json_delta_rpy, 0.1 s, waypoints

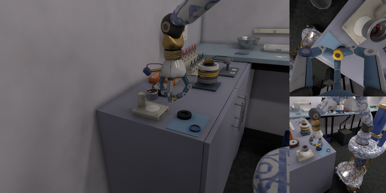R 522 -117 94, -1 0 -100, 24 -97 -1, 25, tips 0 -20 131, 19 10 131, -18 9 132. Base. Camera 247 488 410, 50 -76 -42, -85 -53 -5

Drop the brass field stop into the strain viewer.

{"arm": {"position": {"x": 39.2, "y": -20.8, "z": 21.9}, "rotation": {"roll": -0.1, "pitch": -0.1, "yaw": 0.0}, "grip": 0.07, "thumb": {"thumb_x": 0.0, "thumb_y": 5.5, "thumb_z": -3.2}, "index": {"index_x": -9.3, "index_y": -4.5, "index_z": -5.3}, "middle": {"middle_x": 10.0, "middle_y": -4.5, "middle_z": -5.5}}, "base": {"forward": 0.4, "left": -0.8, "turn_left": 0.0}}
